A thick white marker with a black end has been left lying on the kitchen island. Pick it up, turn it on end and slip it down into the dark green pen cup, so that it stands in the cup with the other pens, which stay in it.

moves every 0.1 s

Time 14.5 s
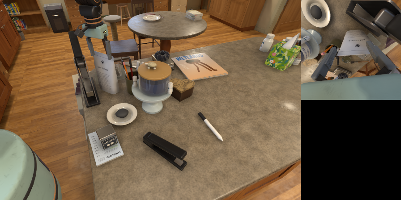C542 R447586419500600500408500540080e418473346

R500499500500500500486
R505494498500503500500
R514486496500508500473
R526475493501514500500
R536466491501520499460
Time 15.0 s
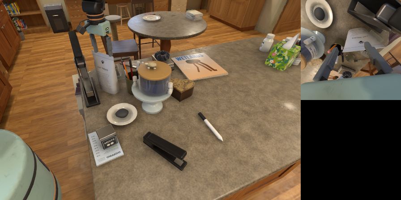C542 R452581417500600500412500548057e418472344

R544464489501524499470
R549468488500525499482
R553475487500526499500
R557482486501526499500
R559488486501526499500
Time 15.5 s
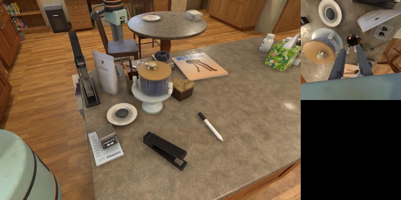C542 R472570413502600501435501576025e421472341

R560492486501525499500
R561496486501525499500
R561499486501525499500
R562501485501526499500
R563502485501526499500
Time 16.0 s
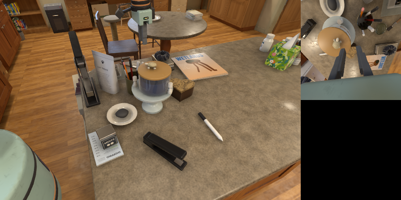C542 R497569407503600501466500594025e431478343

R563505485501526499500
R561507484501526499500
R558511484501526499500
R555514484501526499500
R552518483501525499500
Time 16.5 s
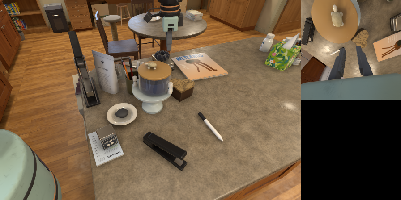C542 R519572401504600501498499600025e443489346

R549521483501525499500
R546525482501525499500
R543529482501526499500
R540534481500526499500
R536537481501526499500
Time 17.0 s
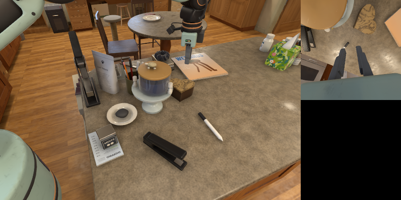C542 R539584394505600500537498593025e455504347

R532542480501526499500
R529545479501526499500
R525550479501526499500
R522554479501525499500
R520557479501525499500
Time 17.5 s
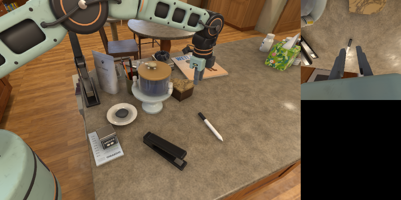C542 R550603385506600499568497573025e464518347

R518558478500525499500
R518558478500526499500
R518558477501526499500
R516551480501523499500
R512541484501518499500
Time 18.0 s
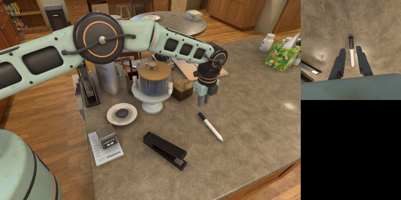C542 R557624377506600498588496548025e470535345

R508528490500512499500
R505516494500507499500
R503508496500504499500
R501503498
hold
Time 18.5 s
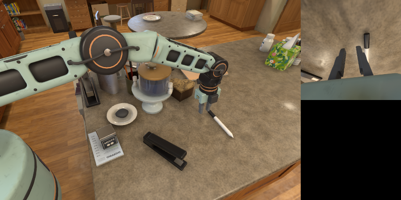C542 R559632374507600497593495537025e472542344

hold
hold
hold
R507501503502500497500
R515503506504500494500
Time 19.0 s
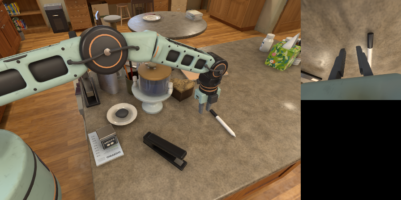C542 R560632375508600498593493537025e472541344

R522505508506500491500
R526506509508499490500
R528506510508499489500
R528507511508499489496
R522512509506500491500
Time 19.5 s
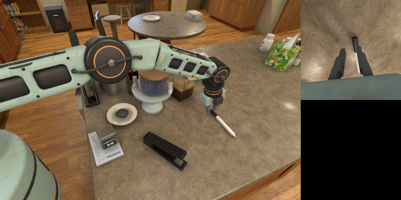C542 R571635379522597508590477537025e474546342

R516515507
R510516504502500497500
R506516502
R503511501
hold
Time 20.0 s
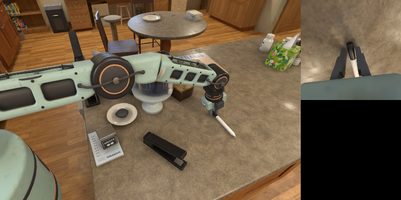C542 R574641380525596510589473536020e475557339

R501502500
hold
hold
hold
R501503500500500500495
R501504500500500500490
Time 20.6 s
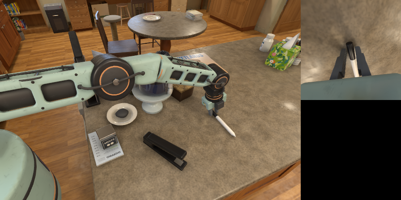C542 R574641380525596510589473536021e475558339

hold
hold
hold
R499501500
R497494499500500500497
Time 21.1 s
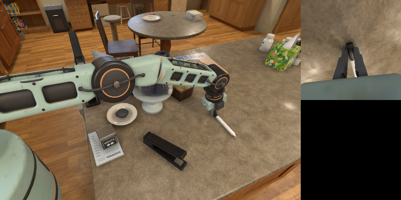C542 R575641381526596510589472536014e475559339

R495485498500500500497
R492473497500500500506
R490464497
R490465496
R492472497
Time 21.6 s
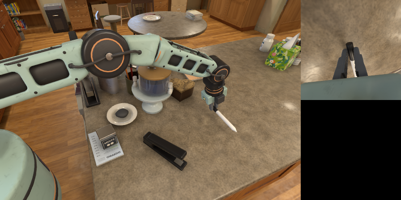C542 R572631379526596510589472536013e473542342

R495482498
R497491499
hold
hold
hold
hold
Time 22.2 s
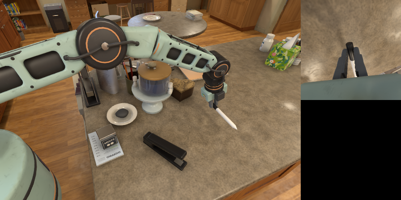C542 R571627379525596510589473536013e472537342

R494487500504502500500
R488474501509504500500
R480456503515507500500
R474446503519509501500
R471439504522510501500
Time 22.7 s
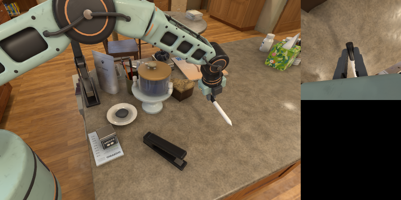C542 R565614380527593524592468524013e469520339

R469437504523511501500
R469436504523511501500
R468437504523511502500e478439454
R467439504523511502500
R465441503523511502500
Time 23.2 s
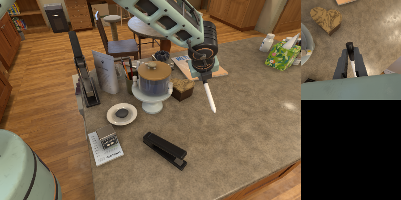C542 R553592382531583546594465500013e460492323

R463444503523510501500
R462447503522510501500
R462451502522510501500
R463455501521510501500
R467463501518509501500e487485444
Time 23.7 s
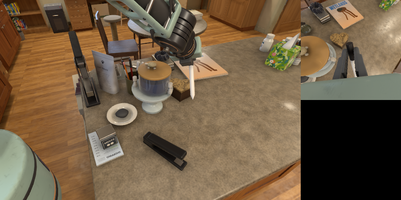C542 R537569383539565565592471474013e451477300

R472471500515507501500e492493450
R476478501512505500500e495497458
R478481501511504500500e493496471
R476481500511505501500e481486493
R470476500514506501500e464473516
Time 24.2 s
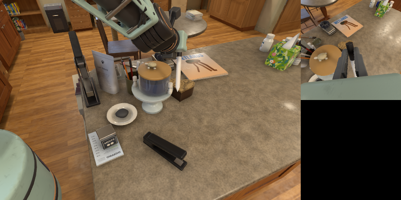C542 R526560383544553572590478462013e447473285

R464470501517508501500
R459465500520510500500
R459463498521511500500
R465469497519510500500
R473476498514508500500
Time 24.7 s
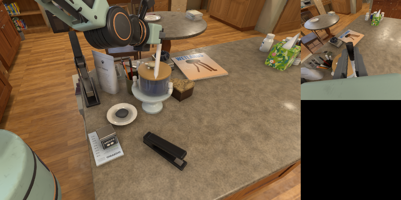C542 R511547383553534578584490447013e428461293

R482485499509505500500
R489491499506503500500
hold
hold
hold
hold
